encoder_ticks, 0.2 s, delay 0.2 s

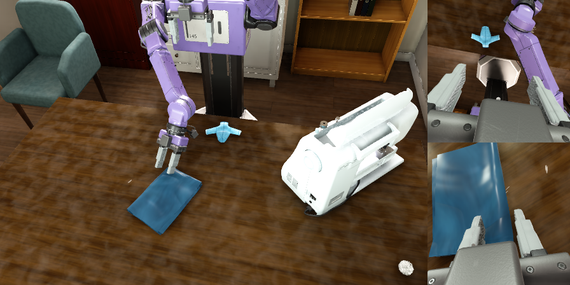R joints 104 -19 28 41 -60 -54 103, 738 -2 42, 66 -19 -72, -37 -93 -10, 46. L joints 142 -7 29 29 47 -148 83, 545 88 426, 0 0 -100, 0 -100 0, 94. Torso joints 585. Camera 1359 384 923, -64 -21 -74, -24 97 -7
3227,1833,2371,2514,1368,1428,3221,46,3662,1963,2378,2383,2585,360,2989,94,585

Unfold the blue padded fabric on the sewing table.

3180,1830,2367,2485,1321,1447,3241,46,3658,1962,2378,2378,2588,355,2992,94,585
